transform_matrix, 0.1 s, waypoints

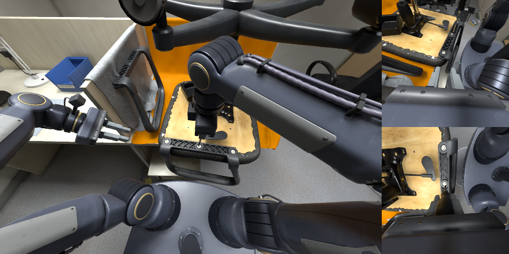R 267 9 239, 10 2 -99, -99 -5 -10, 27. L 244 276 190, 20 -74 -65, -97 -26 0, 26. Base. Head 9 54. Camera 42 12 571, 57 9 -81, 15 -99 0
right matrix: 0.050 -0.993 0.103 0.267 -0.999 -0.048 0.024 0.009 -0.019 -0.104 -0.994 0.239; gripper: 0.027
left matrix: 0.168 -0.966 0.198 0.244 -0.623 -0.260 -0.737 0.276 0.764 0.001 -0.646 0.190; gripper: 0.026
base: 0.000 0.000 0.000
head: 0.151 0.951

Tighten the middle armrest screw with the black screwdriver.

right matrix: 0.050 -0.994 0.101 0.269 -0.999 -0.048 0.023 0.009 -0.018 -0.102 -0.995 0.239; gripper: 0.000
left matrix: 0.168 -0.966 0.198 0.244 -0.624 -0.260 -0.737 0.277 0.763 0.001 -0.646 0.190
head: 0.149 0.951
